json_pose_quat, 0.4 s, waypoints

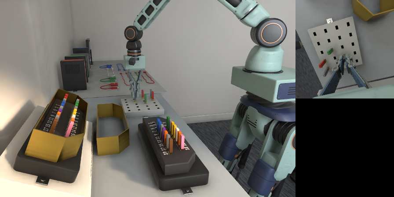R 510 -258 67, 0 0 -100, 100 -1 0, 7. Base. Camera 675 810 394, -20 -93 -31, -98 21 -1
{"arm": {"position": [0.510, -0.258, 0.067], "rotation": [0.000, 0.711, 0.703, 0.002], "gripper": 0.007}, "base": [0.000, 0.000, 0.000]}

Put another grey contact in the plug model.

{"arm": {"position": [0.510, -0.257, 0.112], "gripper": 0.000}}
